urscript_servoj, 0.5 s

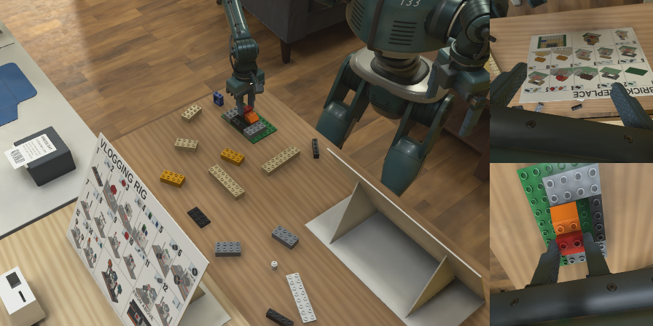R joints 44 75 -76 128 62 -73 155, 298 -299 57, 0 0 -100, 99 -17 0, 30. L joints 125 65 -92 114 117 -111 24, 351 288 420, 0 0 -100, 50 87 0, 110. Torso joints 393. Base. Camera 1229 515 1144, -51 -45 -73, -66 75 0
servoj([0.7694, 1.3146, -1.3273, 2.2301, 1.0784, -1.2743, 2.7043]) # right
rq_move(184) # right
servoj([2.1879, 1.1345, -1.6059, 1.9883, 2.0433, -1.9292, 0.4156]) # left
rq_move(0) # left
set_torso([0.393])
set_base([0.000, 0.000, 0.0000])

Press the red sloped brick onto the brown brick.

servoj([0.7355, 1.2867, -1.3465, 2.1890, 1.0354, -1.2379, 2.7054]) # right
rq_move(208) # right
servoj([2.1869, 1.1305, -1.6067, 1.9853, 2.0428, -1.9286, 0.4159]) # left
set_base([0.000, 0.000, -0.0003])
